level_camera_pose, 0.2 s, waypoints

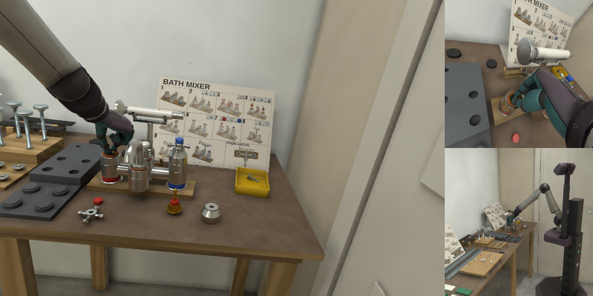R -260 294 659, -17 97 19, 63 -4 77, 0, tips 15 37 125, 16 56 126, 7 43 74, -10 40 66, -22 39 60. Base. Camera 407, 4 36 93, 99 -12 0
R435573415483597519563496577000t500500500i500500500m500500500r500500500l500500500 B500500500

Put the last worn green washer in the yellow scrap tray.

Rt501504499i500495499r500500501
